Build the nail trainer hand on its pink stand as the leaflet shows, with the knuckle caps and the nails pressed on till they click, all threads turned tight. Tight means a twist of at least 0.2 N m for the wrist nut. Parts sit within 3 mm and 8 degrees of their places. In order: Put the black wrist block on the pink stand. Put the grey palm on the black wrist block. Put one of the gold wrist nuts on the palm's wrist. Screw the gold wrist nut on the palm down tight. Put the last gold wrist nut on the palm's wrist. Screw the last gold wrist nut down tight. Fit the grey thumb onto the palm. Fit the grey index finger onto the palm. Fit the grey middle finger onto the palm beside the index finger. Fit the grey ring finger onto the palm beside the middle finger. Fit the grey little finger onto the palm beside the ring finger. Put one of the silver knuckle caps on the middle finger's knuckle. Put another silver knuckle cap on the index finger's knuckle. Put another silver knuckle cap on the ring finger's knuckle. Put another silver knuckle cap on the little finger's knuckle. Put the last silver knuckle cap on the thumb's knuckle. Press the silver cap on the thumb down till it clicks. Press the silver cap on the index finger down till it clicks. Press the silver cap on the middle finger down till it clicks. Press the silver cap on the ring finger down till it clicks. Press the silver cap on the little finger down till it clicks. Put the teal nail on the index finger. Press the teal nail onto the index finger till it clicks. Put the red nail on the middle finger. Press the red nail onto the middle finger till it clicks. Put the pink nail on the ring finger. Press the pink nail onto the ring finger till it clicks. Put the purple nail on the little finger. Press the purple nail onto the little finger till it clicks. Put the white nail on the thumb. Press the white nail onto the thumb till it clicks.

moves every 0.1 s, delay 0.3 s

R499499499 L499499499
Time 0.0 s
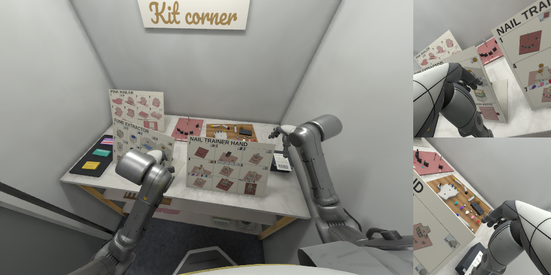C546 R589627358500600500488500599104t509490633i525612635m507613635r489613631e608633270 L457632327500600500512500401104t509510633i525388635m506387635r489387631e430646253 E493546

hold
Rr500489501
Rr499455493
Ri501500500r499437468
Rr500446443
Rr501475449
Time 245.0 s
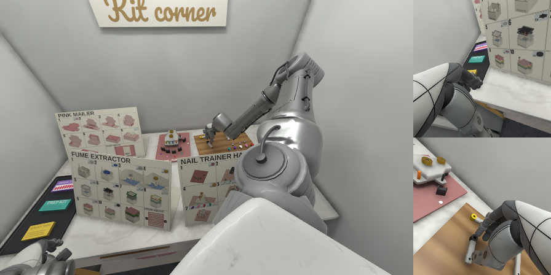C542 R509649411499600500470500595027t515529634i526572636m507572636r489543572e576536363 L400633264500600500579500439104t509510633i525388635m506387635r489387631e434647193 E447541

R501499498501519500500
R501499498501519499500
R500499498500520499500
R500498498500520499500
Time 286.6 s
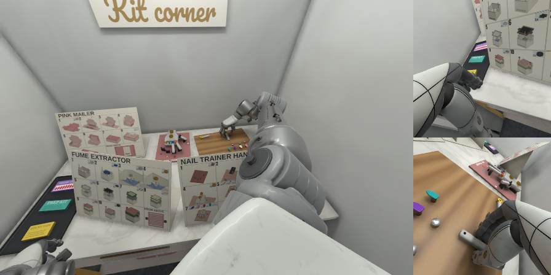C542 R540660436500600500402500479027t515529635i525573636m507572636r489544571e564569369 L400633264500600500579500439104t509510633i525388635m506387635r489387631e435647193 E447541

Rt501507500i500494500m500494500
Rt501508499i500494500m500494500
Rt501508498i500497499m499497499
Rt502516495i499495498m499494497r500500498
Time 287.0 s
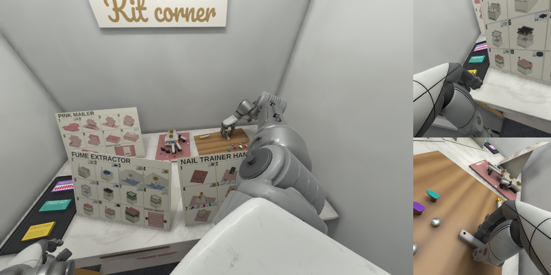C542 R540660436501600500402501479015t516533635i525565636m507564636r489544571e564569369 L400633264500600500579500439104t509510633i525388635m506387635r489387631e434647193 E447541

Rt503524491i498491496m499491495r500500497
R500499497t503526490i498490496m499489494r500500497
R499493497t503526491i498488496r500500497
R499484498t503525491m499488494r500500497
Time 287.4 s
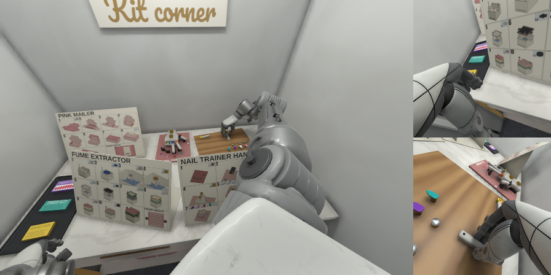C542 R540660436501600500402501479012t516534635i526563636m507562636r489544571e564569369 L400633264500600500579500439104t509510633i525388635m506387635r489387631e434647193 E447541

R497470497500501500500t502524491r500500497
R493460496t502525491r500500497
R481458492500502500500t502525491r500501497
R468463488500503500500t502525491i497488495r500501497
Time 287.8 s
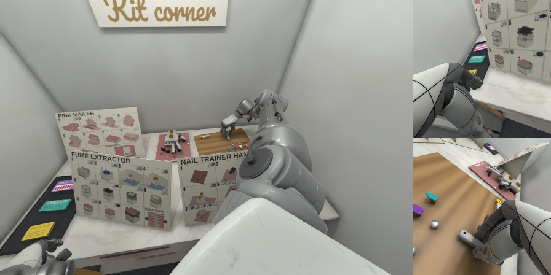C542 R540658435501600500402501479010t516536635i526563636m507562636r489544567e565565369 L400633264500600500579500439104t509510633i525388635m506387635r489387631e434647192 E447541

R457472484499503500500t502525491r500501497
R451482483499503501500t502525491r500501498
R448490482500503501500t502525491e492486502
R448495482500503501500t502525491r500502499
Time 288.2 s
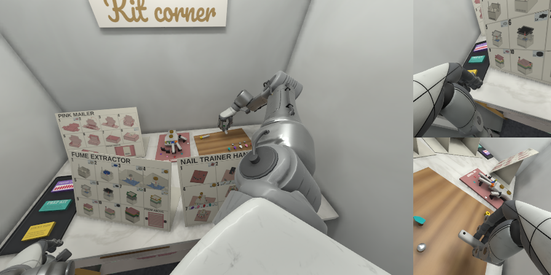C542 R532642433501600501402501482010t516536635i526563636m507562636r489545563e570549368 L400633264500600500579500439104t509510633i525388635m506387635r489387631e434647193 E447541

R448497482500503501500t502525491
R448498481500503501500t502524491
R448498481500503501500t502524492
R448498482500503500500t502524492
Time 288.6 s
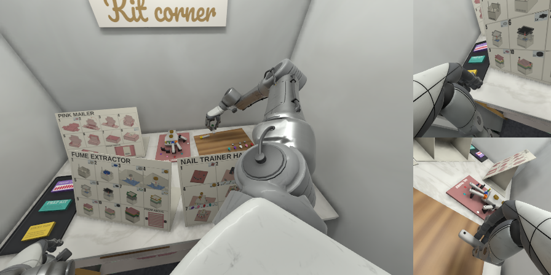C542 R511638426501600500401501487010t516536635i525563636m507562636r489546561e568542368 L400633264500600500579500439104t509510633i525388635m506387635r489387631e435647193 E447541

R448498482500503500500t502525492
R448498482500503501500t502525492
R448498482500503501500t502525491
R448499481501503500500t502525491
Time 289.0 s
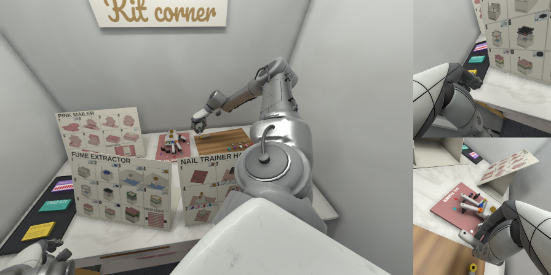C542 R489638419501600500400501491010t516536635i525563636m507562636r489547560e562541370 L400633264500600500579500439104t509510633i525388635m506387635r489387631e435647193 E447541

R448500481501503500500t501525491
R449502482500503501500t501525491
R453505484500503501500t501525491
R460509486501503500500t501525491
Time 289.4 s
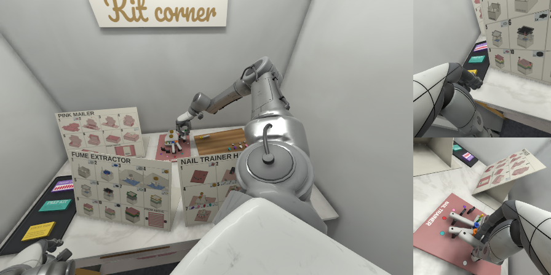C542 R467638412501600500400501496010t516536635i525563636m507562636r489547560e551541373 L400633264500600500579500439104t509510633i525388635m506387635r489387631e435647193 E447541

R474512489t501525491
R486513493501501501500t501525491
R495508497t501525491
Rt501525491
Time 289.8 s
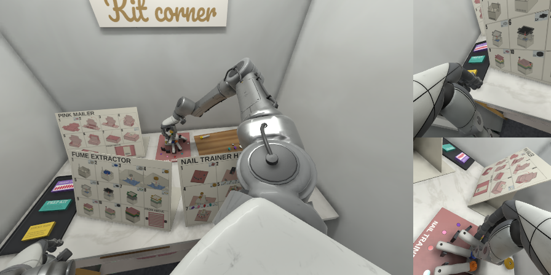C542 R447641406501600500400501500010t516536635i525563636m507562636r489547560e537543375 L400633264500600500579500439104t509510633i525388635m506387635r489387631e435647193 E447541

Rt501525491
Rt501525491
R500499497t501524491
R500501493500498500500t501524491
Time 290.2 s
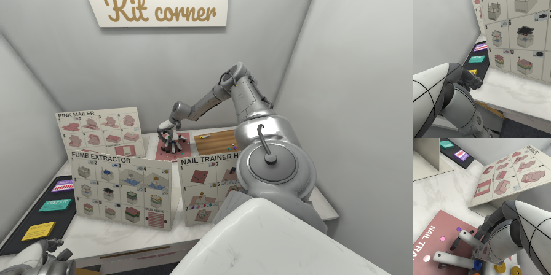C542 R444645405501600500400501501010t516536635i525563636m507562636r489547560e533546376 L400633264500600500579500439104t509510633i525388635m506387635r489387631e435647193 E447541

R499503490500496501500t500524491
R499505492500496501500t500524491
R500505495t500524491
R500504498t500524491
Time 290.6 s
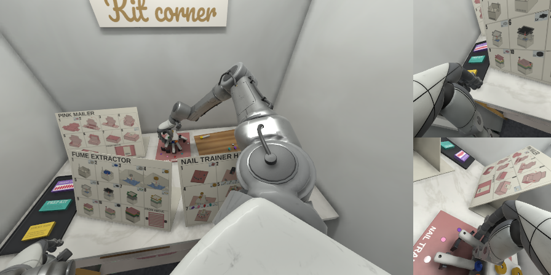C542 R444645404500600500400500500010t516536635i525563636m507562636r489547560e534546376 L400633264500600500579500439104t509510633i525388635m506387635r489387631e435647193 E447541

R501504499t500524492
R501504499t500524492
R500503499t500524492
R500501498t500525491
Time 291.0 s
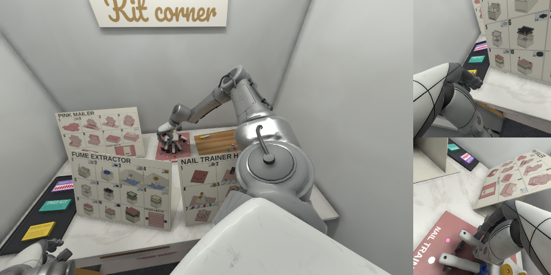C542 R443647402500600500400500497010t516536635i525563636m507562636r489547560e534549376 L400633264500600500579500439104t509510633i525388635m506387635r489387631e435647193 E447541

Rt500525491m499489495
Rt500525491
Rt500525492
R500499499t500525492
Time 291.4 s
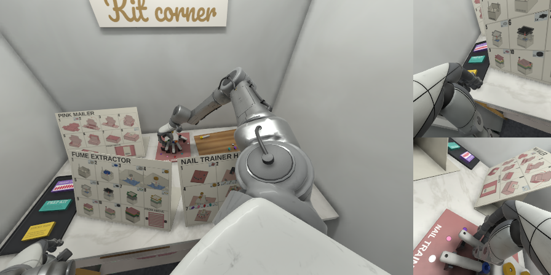C542 R443649402500600500400500497010t516535635i525563636m507562636r489547560e533550376 L400633264500600500579500439104t509510633i525388635m506387635r489387631e435647193 E447541

R500504499t499524491
R500508498t499524491
R501509498t499524491
R501507499t499524491
R500504499t499524491
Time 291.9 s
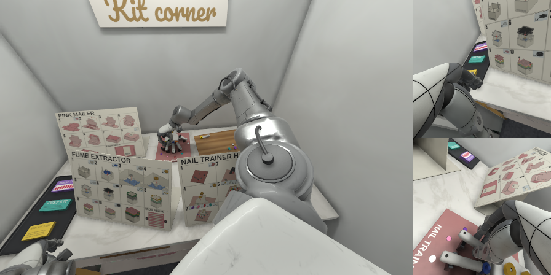C542 R443650402500600500400500497010t516536635i525563636m506562636r489547560e533551376 L400633264500600500579500439104t509510633i525388635m506387635r489387631e435647193 E447541

Rt499524491
Rt499524492
Rt499524492
Rt499519494i499491497m500491496
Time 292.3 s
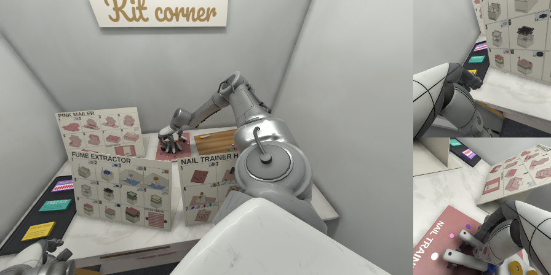C542 R443654402500600500400500497010t516536635i525563636m506562636r489547560e533554376 L400633264500600500579500439104t509510633i525388635m506387635r489387631e435647193 E447541

Rt499506498i500497499m500497499
Rt500500499i500501500m500501500
Rt500499500
Ri499501500m500501500
Rt500499500i500501500m500501500
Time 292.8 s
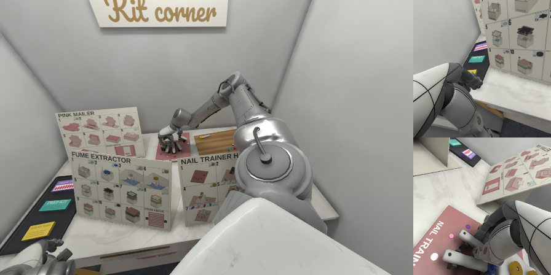C542 R443654402500600500400500497011t516535635i526563636m507562636r489547560e533554376 L400633264500600500579500439104t509510633i525388635m506387635r489387631e435647193 E447541

Rt500497500i500503500m500503500
Rt499494499i500507499m500507499r500499503
Rt499494500i500507500m500505500r500497507
Ri500508500m500503500r500497507
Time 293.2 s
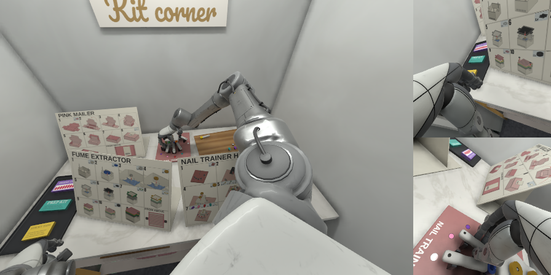C542 R443654402500600500400500497014t516534635i525564636m507564636r489547560e533554376 L400633264500600500579500439104t509510633i525388635m506387635r489387631e435647193 E447541

R501498499r500498507
R501491499i501508502
R501482499t499494501r500500503
R504472501500502499500i501502501
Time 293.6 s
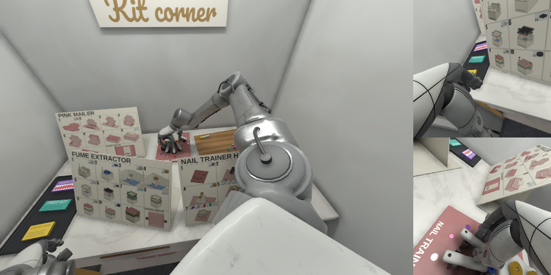C542 R443654402500600500400500497018t516534634i525567634m507570636r489544566e533554376 L400633264500600500579500439104t509510633i525388635m506387635r489387631e435647193 E447541

R510466503500505499500m500503500r500500501
R520470509500511500500t500500499
R530480513500515500500t500501500
R535489517499518500500
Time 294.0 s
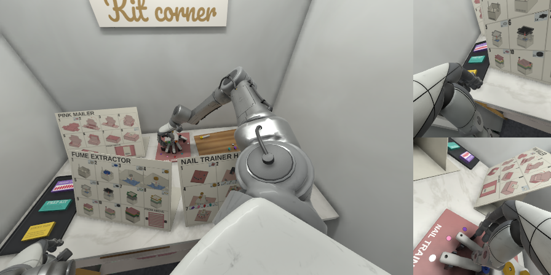C542 R444647402500600500400500498027t515528635i526574636m507570636r489544571e534548376 L400633264500600500579500439104t509510633i525388635m506387635r489387631e435647193 E447541

R536493519499518500500
R536496518500518500500
R537497518501518499500
R537498518500518499500
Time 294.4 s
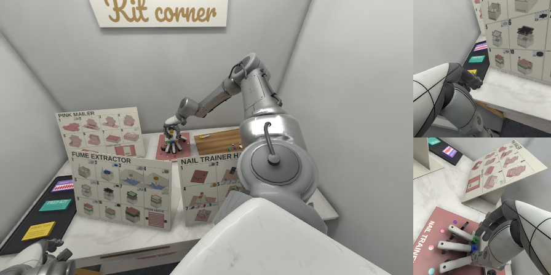C542 R455638408500600500402500518028t515528634i526573636m507573636r489544571e544538374 L400633264500600500579500439104t509510633i525388635m506387635r489387631e435647193 E447541

R536498518500519500500
R536499518500519500500
R537499518501518500500
R536500518501518499500
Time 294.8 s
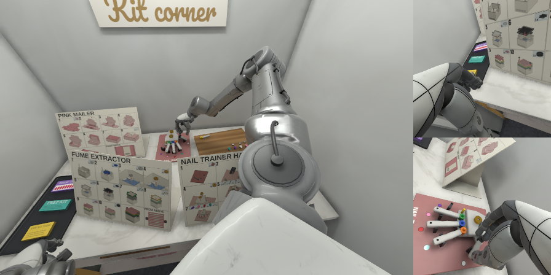C542 R470637416500600500410500543028t515529635i526573636m507573636r489544571e552534372 L400633264500600500579500439104t509510633i525388635m506387635r489387631e435647193 E447541

R537502518500518499500
R536504517500518499500
R535508517501518500500
R532514516501518500500
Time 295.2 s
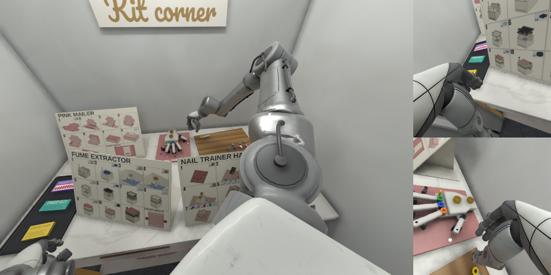C542 R485638425500600500425500566028t515529635i526573636m507573636r489544571e558530369 L400633264500600500579500439104t509510633i525388635m506387635r489387631e435647193 E447541

R527519513500517499500
R517519508500514499500e495514505
R508517503501510499500e497515504
R503510499501505500500
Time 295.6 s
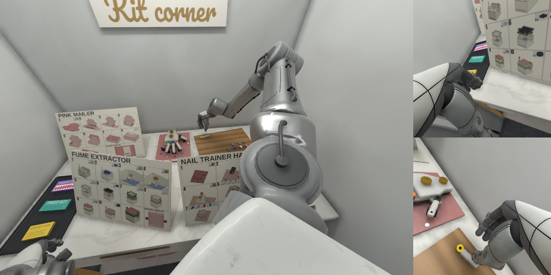C542 R500642432499600500445500583028t515529635i526573636m507573636r489544571e561531369 L400633264500600500579500439104t509510633i525388635m506387635r489387631e435647193 E447541

R500503498501502500500
hold
hold
R496501497
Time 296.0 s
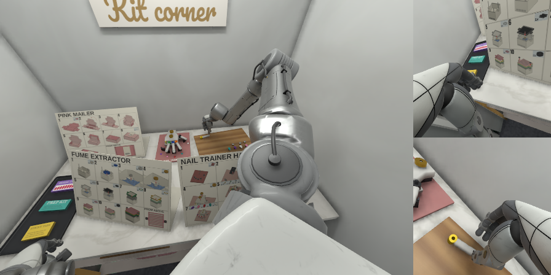C542 R505649435500600499458500591028t515529635i526573636m507573636r489544571e561535369 L400633264500600500579500439104t509510633i525388635m506387635r489387631e435647193 E447541

R492505496
R489511495e494513504
R490515495e496518504
R495517496e496519504
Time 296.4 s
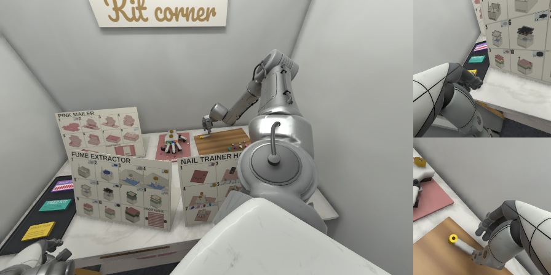C542 R505649435500600500459500591028t515529635i526573636m507573636r489544571e560536370 L400633264500600500579500439104t509510633i525388635m506387635r489387631e435647193 E447541

R498515498e497517503
R499512498
R500508498
R500504499
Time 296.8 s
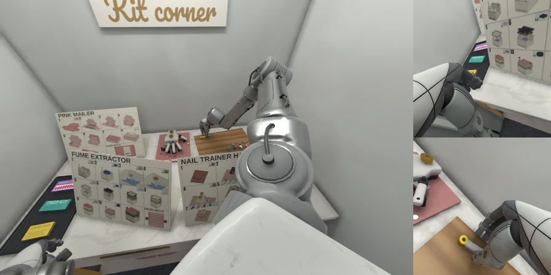C542 R501656433500600500459500591028t515529635i526573636m507573636r489544571e559542371 L400633264500600500579500439104t509510633i525388635m506387635r489387631e435647193 E447541

R500500499
hold
hold
Rt501503500i500497500m500497500
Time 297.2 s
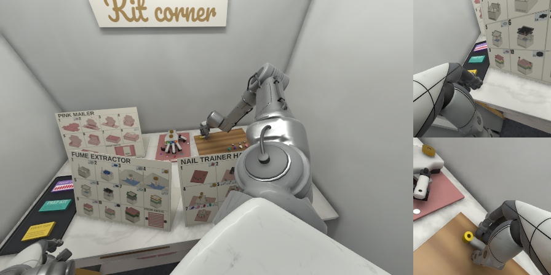C542 R501660433500600500459500591028t515529635i526573636m507572636r489544571e558546372 L400633264500600500579500439104t509510633i525388635m506387635r489387631e435647193 E447541

Rt501506500i500494500m500494500
Ri500494500
Rt501506500i500493500m500494500
Rt501506500i500493500m500494500
Rt501506500i500493500m500494500
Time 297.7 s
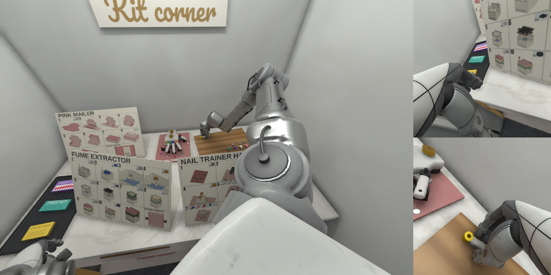C542 R501660433500600500459500591021t515532635i526569636m507569636r489544571e558546372 L400633264500600500579500439104t509510633i525388635m506387635r489387631e435647193 E447541

Rt500503499i499498499m500498499
Rt501511496i498495498m500496497r500500499
Rt502519493i498492496m499492495r500500497
Rt503524491i498489496m499490495
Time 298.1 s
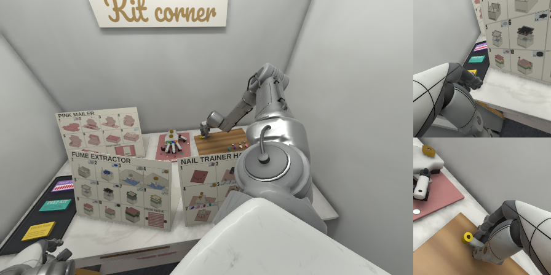C542 R501660433500600500459500591013t516535636i527563637m507564637r489544571e558546372 L400633264500600500579500439104t509510633i525388635m506387635r489387631e435647193 E447541

R500498499t502522492r500500497
R500491499t502522492i498488496r500500497
R501484498t502521493r500500497
R501479496500504500500t502521493r500500497
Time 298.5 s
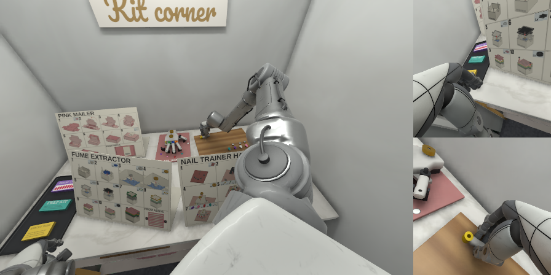C542 R501660433500600500459500591011t516537634i526564636m506564635r489544568e558546372 L400633264500600500579500439104t509510633i525388635m506387635r489387631e435647193 E447541

R503480494500509500500t502522492r500501497e504486497
R503485493500514500500t502522492r500501497e503492498
R504492492500517500500t502522492r500501497e502498499
R503496492500518499500t502522492e501502500
